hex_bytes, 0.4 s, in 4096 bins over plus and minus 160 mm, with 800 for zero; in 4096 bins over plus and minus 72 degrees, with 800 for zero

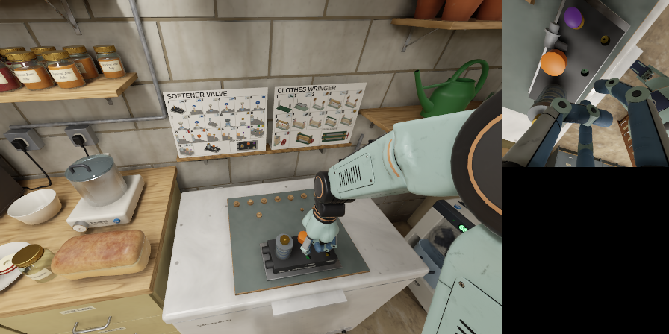R 190 567 318, 0 100 0, 17 0 -99, 30, tips 0 27 114, 19 11 146, -18 11 147. Base. Camera 704, 0 63 78, 100 0 0

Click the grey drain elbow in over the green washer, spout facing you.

800800800800800800AA28007EE7B78248198057D0816808800800800
